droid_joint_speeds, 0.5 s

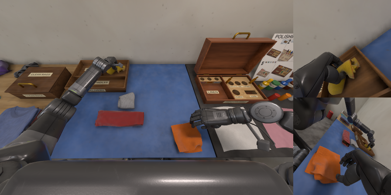R joints 70 100 -93 137 116 -42 -65, 225 -252 82, 2 13 -99, 17 98 13, 34, tips 15 22 124, 21 71 125, 4 71 125, -12 72 121, -27 73 110. L joints 52 29 -45 70 21 -47 35, 696 239 44, 32 0 -95, -95 1 -32, 4, tips 15 -40 123, 21 -58 125, 4 -58 125, -12 -55 122, -28 -56 109. Torso joints 295. Base. Head 0 54. Camera 82 -1 553, 55 0 -84, 0 -100 0

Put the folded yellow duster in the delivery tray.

[0.00, 0.00, 0.00, 0.00, 0.00, 0.00, 0.00, 0.64, 0.000, 0.000, 0.000, 0.000, 0.000, 0.000, 0.000, 0.000, 0.000, 0.000, 0.000, 0.000, 0.000, 0.000, 0.000, 0.00, 0.00, -0.01, -0.02, 0.09, -0.05, -0.04, 1.00, 0.000, 0.000, 0.000, 0.000, 0.000, 0.000, 0.000, 0.000, 0.000, 0.000, 0.000, 0.000, 0.000, 0.000, 0.000, 0.000, 0.000, 0.000, 0.000, 0.00, 0.00]
